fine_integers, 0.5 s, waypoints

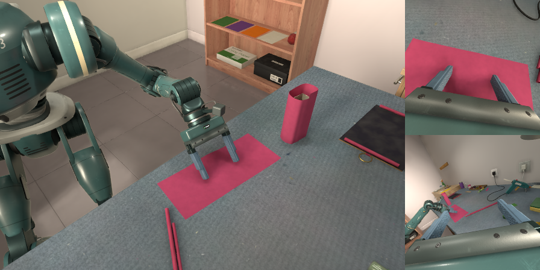R 420 -39 223, 45 89 -7, 88 -46 -10, 110. L 392 445 16, 67 10 -73, 14 -99 0, 88. Camera 829 185 567, -68 33 -66, 46 89 -3
41958,-3933,22331,-16362,-8881,-14335,11000,39157,44473,1639,-28692,-2052,-11237,8837

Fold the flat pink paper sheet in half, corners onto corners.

41993,-3898,22296,-16371,-8882,-14327,11000,39151,44456,1251,-28746,-2057,-11115,8137
